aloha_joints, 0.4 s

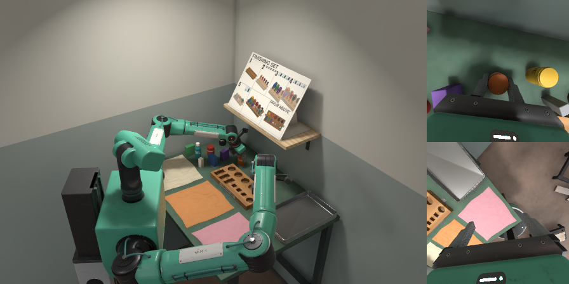R joints 106 9 -85 88 -74 98 -99, 534 68 266, 0 0 -100, 0 -100 0, 110. L joints -51 92 39 86 80 -59 31, 533 730 40, 33 19 -92, 50 -87 0, 41. Torso joints 543. Base. Camera 299 -1094 1321, 3 84 -54, 100 -5 -1
[-0.884, 1.602, 0.686, 1.501, 1.397, -1.029, 0.550, 0.37, 1.857, 0.154, -1.475, 1.527, -1.293, 1.717, -1.734, 1.00, 0.543, 0.000, 0.000, 0.000]

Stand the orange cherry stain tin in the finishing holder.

[-0.811, 1.574, 0.726, 1.544, 1.367, -1.145, 0.562, 0.32, 1.857, 0.155, -1.475, 1.528, -1.293, 1.717, -1.734, 1.00, 0.543, 0.000, 0.000, 0.000]
